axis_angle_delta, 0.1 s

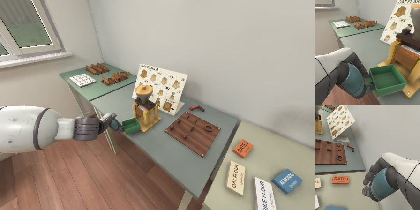R 666 -386 314, 2 -2 -100, 87 50 0, 4, tips 21 46 153, 30 70 154, 6 71 155. L 570 408 51, 40 -30 -87, -59 -80 1, 3, tips 22 -41 153, 24 -73 155, 9 -56 78. Base. Head 22 37. Camera 218 33 572, 74 30 -60, 37 -93 0

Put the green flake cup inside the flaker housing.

right position: 0.1 0.0 0.0; rotation: 0.98 0.18 0.09 0.1; gripper: 0.4; thumb: 0.0 -0.1 0.0; index: 0.0 -0.1 0.0; middle: 0.0 0.1 0.0
left position: 0.2 -1.7 -0.6; rotation: 0.04 0.02 1.00 13.4; gripper: 0.0; thumb: 0.5 -2.4 -0.9; index: 0.4 2.5 -1.0; middle: 0.0 0.1 0.1
base: 0.0 0.0 0.0
head: -0.1 0.0
